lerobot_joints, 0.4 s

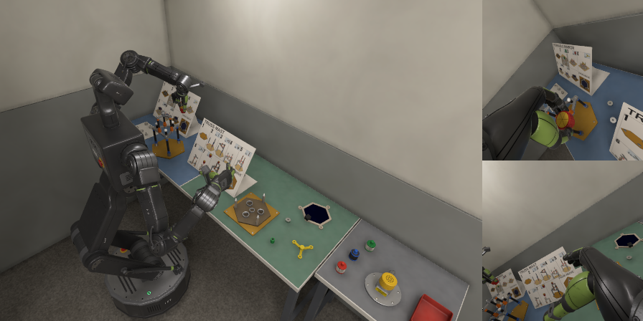R joints -14 39 73 122 -66 91 -132, 278 -379 376, 23 92 -31, 97 -25 0, 96, tips 15 -12 123, 21 106 124, 4 106 125, -13 107 122, -28 104 102. L joints 132 22 -120 99 103 -105 139, 457 181 355, -1 2 -100, -22 -98 -1, 29, tips 15 -25 124, 23 -69 125, 6 -70 125, -10 -43 56, -22 -42 50. Torso joints 440. Base. Camera -231 -1109 1141, 52 58 -63, 77 -64 4
{"right_j1.pos": -14.4, "right_j2.pos": 39.0, "right_j3.pos": 72.5, "right_j4.pos": 122.1, "right_j5.pos": -66.4, "right_j6.pos": 90.7, "right_j7.pos": -132.4, "right_grip.pos": 100, "right_thumb_x.pos": 15.0, "right_thumb_y.pos": -12.1, "right_thumb_z.pos": 123.0, "right_index_x.pos": 21.1, "right_index_y.pos": 105.7, "right_index_z.pos": 124.2, "right_middle_x.pos": 4.0, "right_middle_y.pos": 106.3, "right_middle_z.pos": 125.3, "right_ring_x.pos": -12.5, "right_ring_y.pos": 106.7, "right_ring_z.pos": 121.6, "right_little_x.pos": -28.1, "right_little_y.pos": 104.4, "right_little_z.pos": 102.2, "left_j1.pos": 132.3, "left_j2.pos": 22.1, "left_j3.pos": -120.2, "left_j4.pos": 99.4, "left_j5.pos": 103.4, "left_j6.pos": -104.7, "left_j7.pos": 138.6, "left_grip.pos": 30, "left_thumb_x.pos": 14.8, "left_thumb_y.pos": -25.3, "left_thumb_z.pos": 124.2, "left_index_x.pos": 23.4, "left_index_y.pos": -68.9, "left_index_z.pos": 125.4, "left_middle_x.pos": 5.7, "left_middle_y.pos": -69.6, "left_middle_z.pos": 125.2, "left_ring_x.pos": -10.3, "left_ring_y.pos": -42.8, "left_ring_z.pos": 56.1, "left_little_x.pos": -22.2, "left_little_y.pos": -41.9, "left_little_z.pos": 50.5, "t1.pos": 440.3, "forward.pos": 0.0, "left.pos": 0.0, "turn_left.pos": 0.0}

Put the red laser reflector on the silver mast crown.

{"right_j1.pos": -14.4, "right_j2.pos": 38.9, "right_j3.pos": 72.6, "right_j4.pos": 121.9, "right_j5.pos": -66.4, "right_j6.pos": 90.8, "right_j7.pos": -132.6, "right_grip.pos": 100, "right_thumb_x.pos": 14.9, "right_thumb_y.pos": -12.0, "right_thumb_z.pos": 123.1, "right_index_x.pos": 21.1, "right_index_y.pos": 105.6, "right_index_z.pos": 124.2, "right_middle_x.pos": 3.9, "right_middle_y.pos": 106.3, "right_middle_z.pos": 125.3, "right_ring_x.pos": -12.6, "right_ring_y.pos": 106.7, "right_ring_z.pos": 121.6, "right_little_x.pos": -28.2, "right_little_y.pos": 104.3, "right_little_z.pos": 102.2, "left_j1.pos": 132.4, "left_j2.pos": 22.0, "left_j3.pos": -120.1, "left_j4.pos": 99.3, "left_j5.pos": 103.5, "left_j6.pos": -104.8, "left_j7.pos": 138.7, "left_grip.pos": 15, "left_thumb_x.pos": 15.3, "left_thumb_y.pos": -38.2, "left_thumb_z.pos": 121.2, "left_index_x.pos": 22.7, "left_index_y.pos": -63.1, "left_index_z.pos": 124.3, "left_middle_x.pos": 6.1, "left_middle_y.pos": -63.4, "left_middle_z.pos": 123.3, "left_ring_x.pos": -10.6, "left_ring_y.pos": -42.2, "left_ring_z.pos": 55.9, "left_little_x.pos": -21.5, "left_little_y.pos": -41.5, "left_little_z.pos": 50.8, "t1.pos": 440.3, "forward.pos": -15.6, "left.pos": 81.6, "turn_left.pos": 2.5}
